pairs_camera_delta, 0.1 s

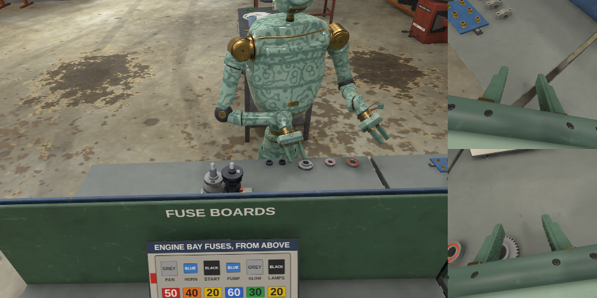R 339 44 1484, 26 92 -29, -96 22 -17, 60. L 741 -45 1484, 54 82 -18, -77 40 -50, 45. Base. Camera 1018, -5 -80 -60

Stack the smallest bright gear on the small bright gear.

R: position x=+0 y=+0 z=+0 | L: position x=+0 y=+0 z=+0 rotation rx=+0.0 ry=+0.0 rz=-0.1 | base forward=-16 left=-1 turn_left=+4.8
